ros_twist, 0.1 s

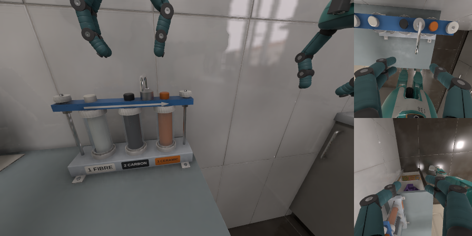R 425 -288 1042, 0 0 -100, -100 -9 0, 50, tips 0 -34 146, 12 34 147, -12 33 147. L 439 58 1101, 0 0 -100, 14 -99 0, 70, tips 0 44 146, 12 -43 147, -12 -43 147. Base. Camera 201 -4 1075, 92 -4 -39, -5 -100 0

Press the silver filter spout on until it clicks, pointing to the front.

finished: true
